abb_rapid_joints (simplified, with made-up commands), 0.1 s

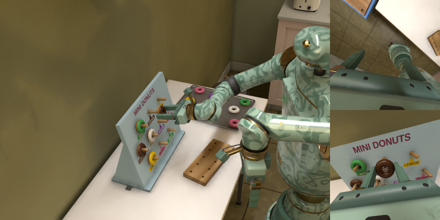R joints 56 28 -64 110 22 -120 117, 596 -189 262, 88 -39 -28, -41 -91 0, 50. L joints 11 133 6 113 164 -99 51, 359 386 434, 0 0 -100, 0 -100 0, 110. Torso joints 326. Base. Camera 567 1164 1279, 1 -80 -60, -100 1 -4
T_ROB_R: MoveAbsJ [55.8,27.7,-63.7,110.0,22.1,-119.8,117.3], v10, fine, tool0;
T_ROB_R: g_MoveTo 49.8;
T_ROB_L: MoveAbsJ [11.1,133.3,5.8,112.8,163.8,-98.5,50.6], v10, fine, tool0;
T_ROB_L: g_MoveTo 110.0;
Set_torso [325.9];
Set_base [0.0,0.0,0.0];

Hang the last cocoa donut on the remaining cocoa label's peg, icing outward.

T_ROB_R: MoveAbsJ [56.3,27.8,-63.8,109.2,22.0,-118.8,117.0], v40, fine, tool0;
T_ROB_R: g_MoveTo 49.6;
Set_base [0.2,0.0,0.0];
